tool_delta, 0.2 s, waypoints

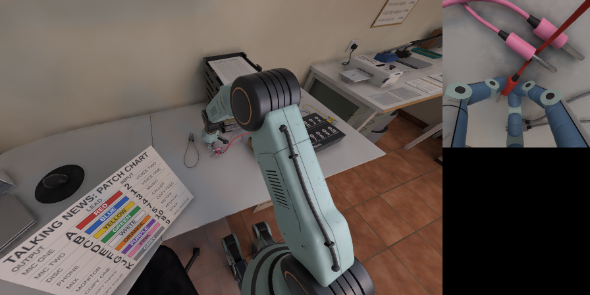R -68 644 533, -13 97 22, -86 0 -52, 6, tips 0 -23 146, 4 1 146, -7 1 147. Base. Camera 1393, 0 79 62, 100 0 0

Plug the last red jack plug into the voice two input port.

R500490457501505494507t500511496i485493490m519492488 B500500500
